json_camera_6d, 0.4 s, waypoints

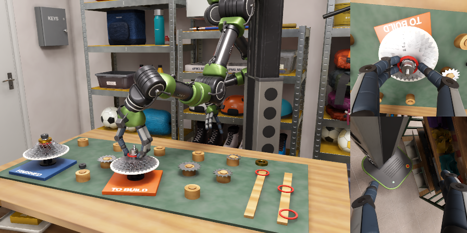R 228 72 1774, 10 93 -34, -59 -22 -78, 126, tips 0 -75 146, 12 74 147, -12 74 147. L -130 112 980, 3 97 24, -92 -7 39, 36, tips 0 27 145, 12 -26 146, -12 -27 146. Base. Camera 1352, -2 -97 -24
{"right": {"position": [0.228, 0.072, 1.774], "rotation": [0.801, -0.277, -0.531, -0.591, -0.223, -0.775], "gripper": 0.126, "thumb": [0.000, -0.075, 0.146], "index": [0.012, 0.074, 0.147], "middle": [-0.012, 0.074, 0.147]}, "left": {"position": [-0.130, 0.112, 0.980], "rotation": [-0.396, 0.236, -0.887, -0.918, -0.068, 0.391], "gripper": 0.036, "thumb": [0.000, 0.027, 0.145], "index": [0.012, -0.026, 0.146], "middle": [-0.012, -0.027, 0.146]}, "base": [0.000, 0.000, 0.000]}

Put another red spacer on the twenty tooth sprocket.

{"right": {"position": [0.228, 0.072, 1.774], "rotation": [0.801, -0.277, -0.531, -0.591, -0.223, -0.775], "gripper": 0.126, "thumb": [0.000, -0.075, 0.146], "index": [0.012, 0.074, 0.147], "middle": [-0.012, 0.074, 0.147]}, "left": {"position": [-0.130, 0.114, 0.980], "rotation": [-0.396, 0.236, -0.887, -0.918, -0.067, 0.391], "gripper": 0.041, "thumb": [0.000, 0.030, 0.145], "index": [0.012, -0.029, 0.147], "middle": [-0.012, -0.030, 0.147]}, "base": [0.000, 0.000, 0.000]}
